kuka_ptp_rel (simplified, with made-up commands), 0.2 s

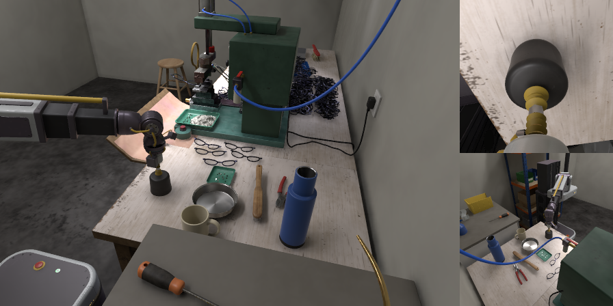R joints 63 82 56 86 0 -82 -63, 329 -550 73, 0 0 -100, 0 -100 0, 0. Torso joints 599. Camera -388 -963 700, 81 19 -56, 24 -97 3

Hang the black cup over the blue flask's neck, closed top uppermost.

PTP_REL {A1 0.05, A2 -0.42, A3 0.6, A4 0.5, A5 0.00, A6 0.42, A7 -0.05}
